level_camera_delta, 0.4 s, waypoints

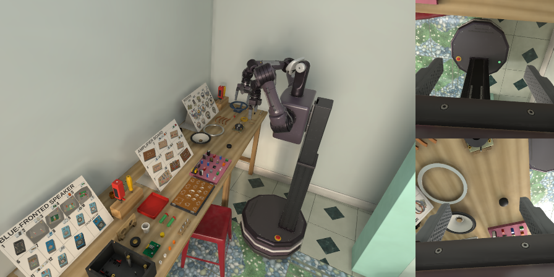R 287 877 1816, -16 97 -20, 79 0 -61, 92. L 329 834 1528, 0 100 -1, 46 0 89, 110. Base. Camera 1964, 2 57 82, 100 -3 0

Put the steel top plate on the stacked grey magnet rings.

R499499497500500500500 L500500497500500500500 B473596516
